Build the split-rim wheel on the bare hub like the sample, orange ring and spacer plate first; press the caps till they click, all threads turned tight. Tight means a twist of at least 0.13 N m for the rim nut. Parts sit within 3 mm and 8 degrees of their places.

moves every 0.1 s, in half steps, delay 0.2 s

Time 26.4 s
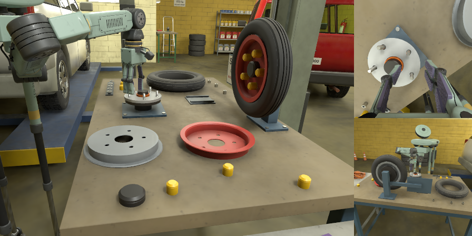C521 R460558486501600499449500414060e411511412

R493508398e434536454
R493512398500502500500
R493516396500502500500e425514468
R493516398e424492479
R494514400498502501500
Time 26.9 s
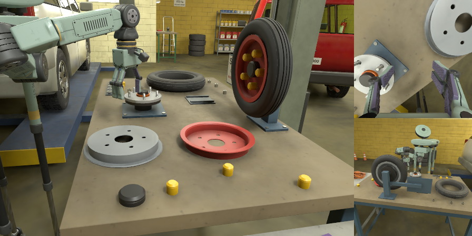C521 R458558460501600500447501415088e395516401

R493514398500504500500
R493516398e441504489
R493514398498502501500e445488496
R494512400498502501500e453496496
R494514400500504500500e463514493
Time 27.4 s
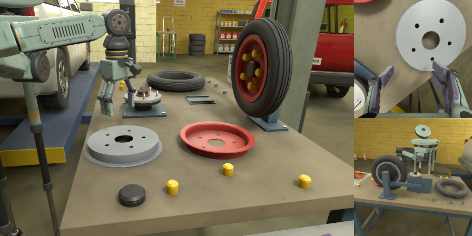C521 R456562432500600501445501417088e376518396

R493520398
R494524402498502501500
R496530431
R498532461
R498520486
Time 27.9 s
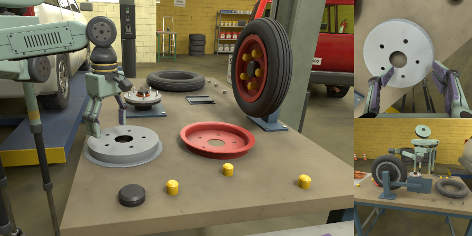C521 R454567405500600501443501418088e366521394

R499508498
hold
hold
R502500499
hold
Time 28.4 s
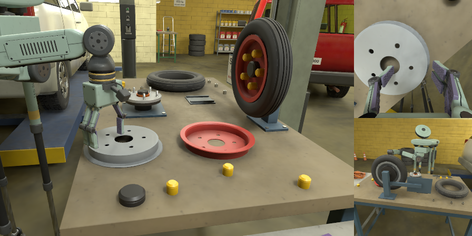C521 R454571403500600500443500418088e365524394

R500502500
R498512501
R497524503500502500500
R497528503
R498522501
R500510500
hold
